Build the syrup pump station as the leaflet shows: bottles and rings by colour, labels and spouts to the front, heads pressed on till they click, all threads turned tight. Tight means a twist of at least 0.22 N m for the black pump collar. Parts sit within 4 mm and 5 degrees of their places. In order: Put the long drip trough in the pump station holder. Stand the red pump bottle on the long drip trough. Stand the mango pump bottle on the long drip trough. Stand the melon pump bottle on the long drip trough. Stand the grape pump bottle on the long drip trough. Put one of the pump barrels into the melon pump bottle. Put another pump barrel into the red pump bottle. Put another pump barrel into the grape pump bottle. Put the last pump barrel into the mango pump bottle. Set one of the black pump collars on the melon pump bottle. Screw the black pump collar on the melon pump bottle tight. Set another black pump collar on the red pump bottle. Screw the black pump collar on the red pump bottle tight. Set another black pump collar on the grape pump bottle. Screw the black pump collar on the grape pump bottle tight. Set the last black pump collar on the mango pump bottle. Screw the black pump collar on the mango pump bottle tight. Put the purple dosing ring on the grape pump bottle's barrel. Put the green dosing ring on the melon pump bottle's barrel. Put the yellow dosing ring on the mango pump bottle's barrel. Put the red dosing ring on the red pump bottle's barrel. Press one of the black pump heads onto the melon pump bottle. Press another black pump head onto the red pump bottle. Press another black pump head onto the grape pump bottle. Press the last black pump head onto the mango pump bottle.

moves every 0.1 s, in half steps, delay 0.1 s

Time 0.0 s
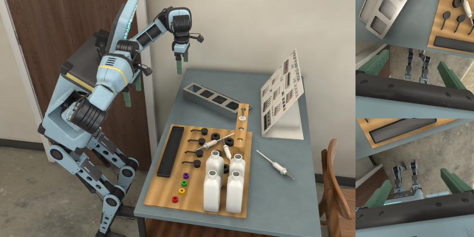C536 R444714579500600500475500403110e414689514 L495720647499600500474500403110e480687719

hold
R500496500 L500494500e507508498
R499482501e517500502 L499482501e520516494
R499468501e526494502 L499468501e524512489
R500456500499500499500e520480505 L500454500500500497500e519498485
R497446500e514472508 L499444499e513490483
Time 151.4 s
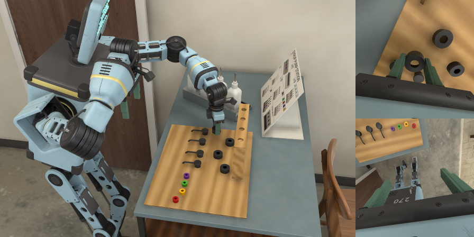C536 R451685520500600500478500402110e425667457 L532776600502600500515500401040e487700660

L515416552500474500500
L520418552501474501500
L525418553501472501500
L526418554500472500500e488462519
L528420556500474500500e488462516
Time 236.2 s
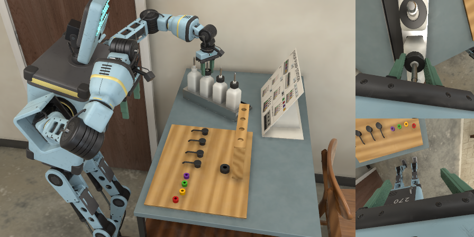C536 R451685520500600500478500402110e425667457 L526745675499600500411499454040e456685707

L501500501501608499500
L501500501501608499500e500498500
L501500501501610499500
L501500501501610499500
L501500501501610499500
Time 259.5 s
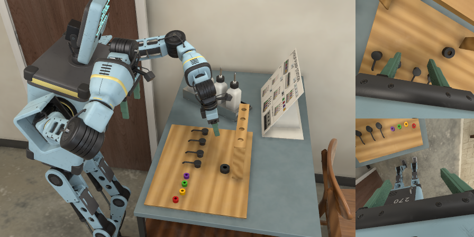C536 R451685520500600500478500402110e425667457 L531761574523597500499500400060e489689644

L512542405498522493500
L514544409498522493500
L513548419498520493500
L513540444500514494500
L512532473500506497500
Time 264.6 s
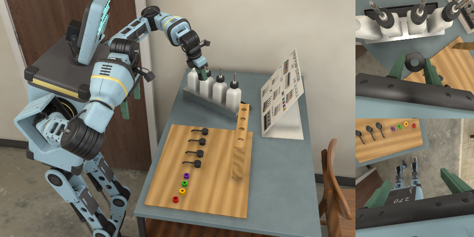C536 R451685520500600500478500402110e425667457 L518732648527595514548499412040e458680703

L480464596501480501500e446524537
L480466596500478500500e449524534
L481470597500478500500
L480476596501480501500
L479488590501482501500
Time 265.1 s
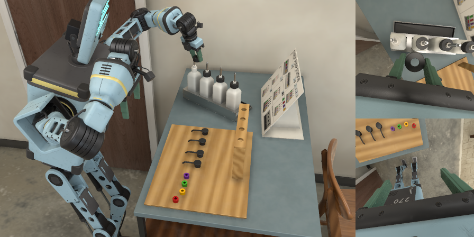C536 R451684520500600500478500402110e425667457 L513722675523596518564499423040e443686714

L487502561500486500500
L494514533
L498512514
hold
L501500499500498500500
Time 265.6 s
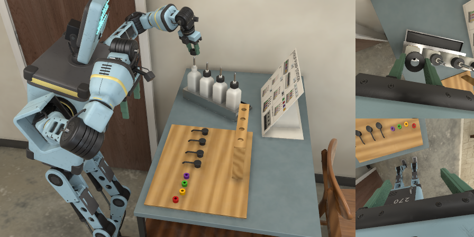C536 R451685520500600500478500402110e425667457 L510723690521596521571500430040e436692718

hold
L500500500
L500502500
L501510499
L500520497503500500500
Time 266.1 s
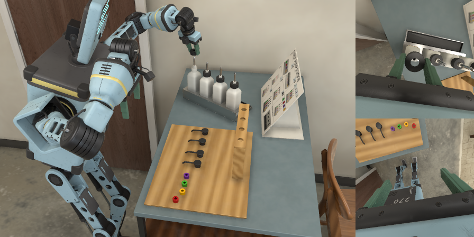C536 R451685520500600500478500402110e425667457 L510723690521596521572500431040e437692718

L500532497503500497500
L501542499503502494500
L501552501507500487500
L500556500511500480500
L500544500508500483500
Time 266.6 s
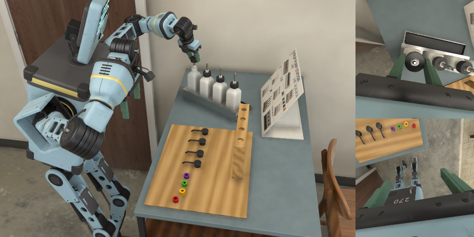C536 R451685520500600500478500402110e425667457 L511734689527593525572498431040e434696719

L500528500504500487500
L499518499
L494512497501500499500
L494510497
L499512499
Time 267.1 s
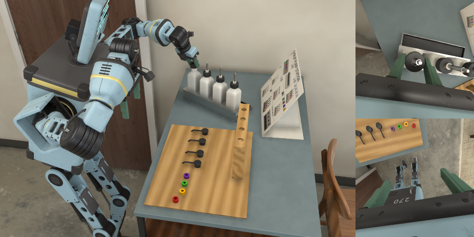C536 R451685520500600500478500402110e425667457 L510741689535589528571494430040e430699721

L507510504
L513504507497500503500
L510502504495500509500
L504502501494500516500
L500504500491500519500
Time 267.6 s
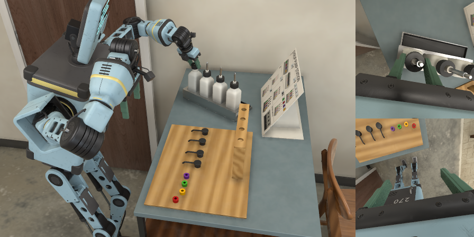C536 R451685520500600500478500402110e425667457 L512743690530592526572496430040e432699720

L499504499491500519500
L499504499
hold
hold
hold
L496502499
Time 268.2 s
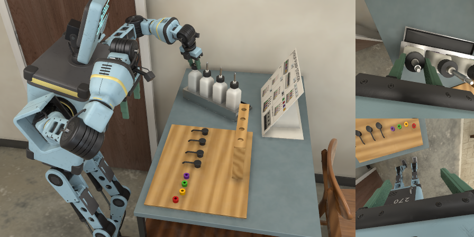C536 R451685520500600500478500402110e425667457 L511744689520595522572500431040e435697719

L491504497
L494504497
L499504499499500501510
hold
hold
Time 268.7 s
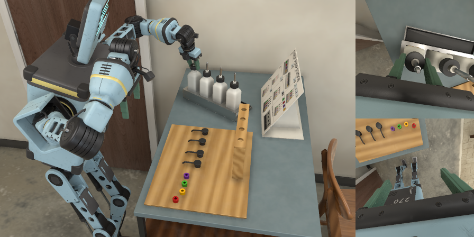C536 R451684520500600500478500402110e425667457 L510744689521595522572500431041e434697719

hold
hold
L499500499493500507500
L499502499485500513500
L500502500481500518500
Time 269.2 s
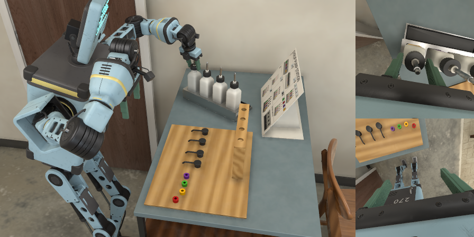C536 R451685520500600500478500402110e425667457 L510745689516597518572501431050e435697719

L499502499479500519500
L499500499478502518500
L499500499482502516500
L499500499492500509500
L500500500497500503500
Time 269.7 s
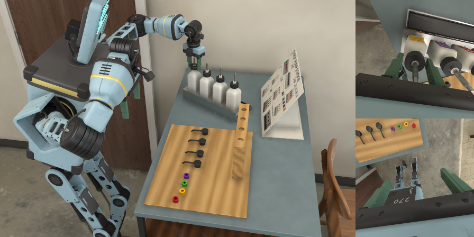C536 R451685520500600500478500402110e425667457 L510745689500600501572500430050e438695718

hold
L500500500500500500497
L500500500500500500497
L500500500500492500500
L500500500500454500500
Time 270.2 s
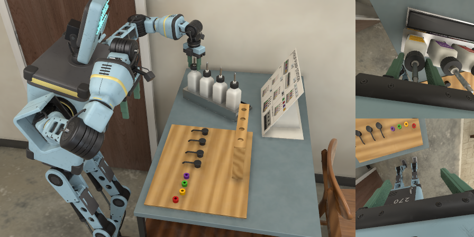C536 R451685520500600500478500402110e425667457 L510745689500600500572500431047e438695718

L500500500500412500500
L500500500500394500500e500496503
L500500500500392500500
L500500500500392500500
L497502500500390500500
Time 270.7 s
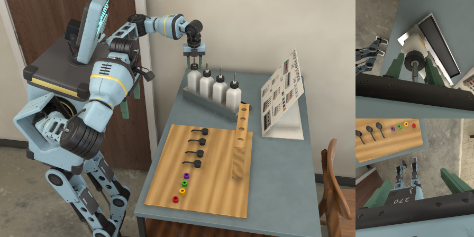C536 R451684520500600500478500402110e425667457 L510745689500600500600500509047e438695718

L500500500500390500500
L500500500500392500500
L500500500499392499500e500496503
L500500500499390499500
L500498500500392500500
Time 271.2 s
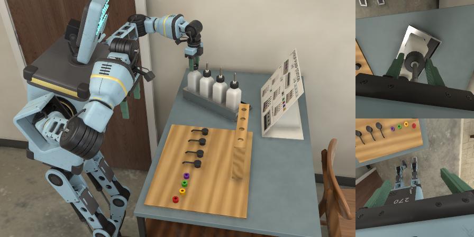C536 R451684520500600500478500402110e425667457 L510745689500600500542500591047e438695718

L500502500501392501500
L501500499500390500500
L500500500500390500500
L500498500500392500500
L500500500500392500500e499494501
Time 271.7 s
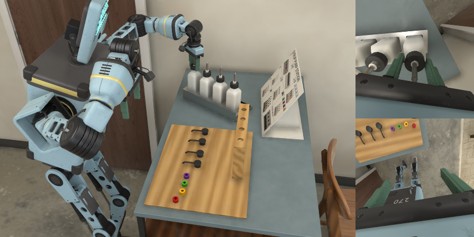C536 R451685520500600500478500402110e425667457 L510745689500600500442500582047e438695718

L500500500499392499500
L500500500499390499500
L499502501499390501500
L500500500500392500500
L500500500500392500500
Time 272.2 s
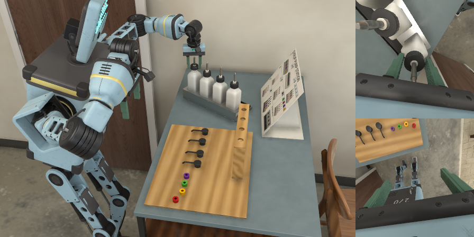C536 R451685520500600500478500402110e424666457 L510745689500600499400500492047e438695718

L500500500500398500500
L500500500500438500500
L500500500499480501500
hold
L500500500500500500484
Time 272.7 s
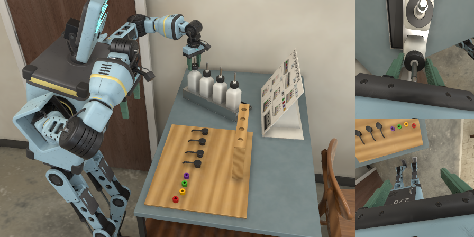C536 R451685520500600500478500402110e424666457 L510745689500600500422500438047e438695718

hold
hold
hold
L500500500500508500500
L500500500500546500500
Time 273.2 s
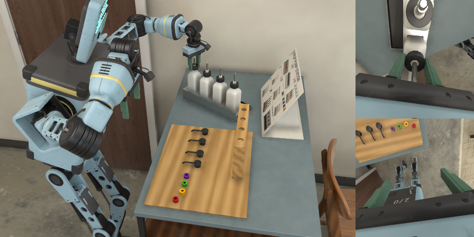C536 R451685520500600500478500402110e424666457 L510745689500600500421500438040e438695718

L500500500500588500500
L501500499500606500500e500500503
L501500499501608499500
Re501500499 L500500500501608499500e500494500
L500500500500610500500
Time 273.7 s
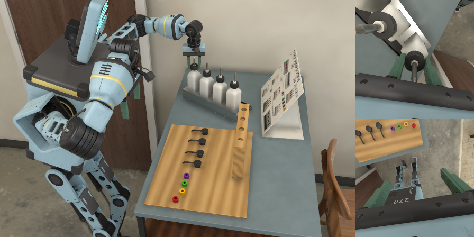C536 R451685520500600500478500402110e425667457 L510745689500600500402500519040e438695718

L500500500500610500500
L500502500500610500500
L500500500500608500500
L500500500500608500500
L500500500500610500500
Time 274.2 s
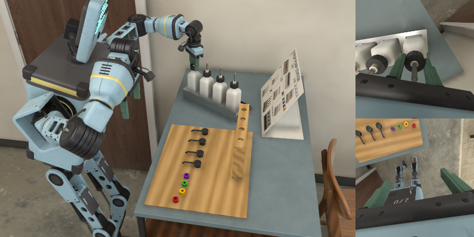C536 R451685520500600500478500402110e424666457 L510745689499600500467500594040e438695718

L500500500500610500500
L500500500500608500500
L500500500500608500500
L500500500500610500500
L500500500500610500500
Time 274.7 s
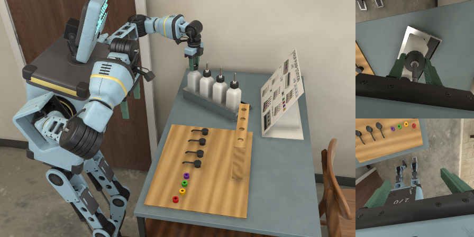C536 R451685520500600500478500402110e424666457 L510745689499600500565500576040e438695718

L500500500500610500500
L500500500500608500500
L500500500500608500500
L500500500500610500500
L500500500500610500500e500500503
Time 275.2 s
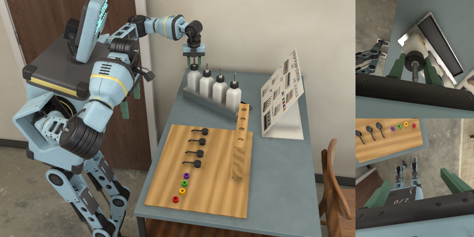C536 R451685520500600500478500402110e424666457 L510745689500600500598500482040e438696718

Re504502498 L500500500500608500500e499488501
L501500499500608500500
L501500499500610500500
L500502500500610500500
L500500500500600500500
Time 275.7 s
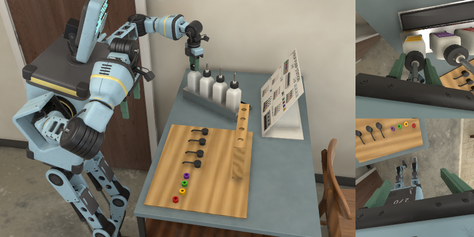C536 R451685520500600500478500402110e425667457 L510746689500600500534500406040e438694718

L500500500500562500500
L500500500500522500500
hold
hold
L500500500499500499510
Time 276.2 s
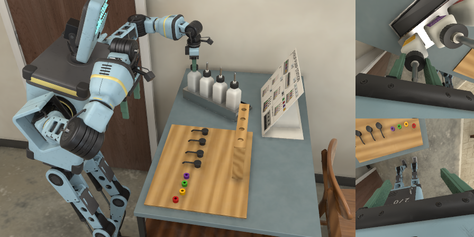C536 R451685520500600500478500402110e425667457 L510746689500600500497500400040e438695718

L500500500499500499508
L500500500500500500500
hold
L500500500500492500500
L500500500500454500500
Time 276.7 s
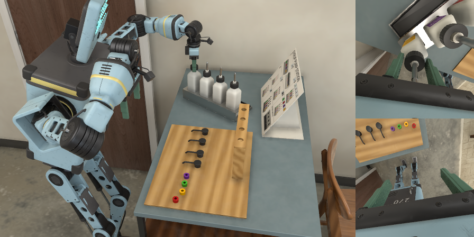C536 R451685520500600500478500402110e425667457 L510746689500600500497500400048e438695718

L500500500500414500500
L500500500500396500500
L500500500500392500500
L500500500500390500500
L500500500499390499500
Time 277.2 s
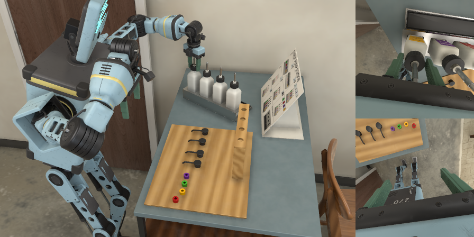C536 R451685520500600500478500402110e425667457 L510746689500600500574500432048e438695718

L500500500499392499500
L500500500500392500500
L500500500500390500500
L500500500500390500500e501496501
L500500500499392499500
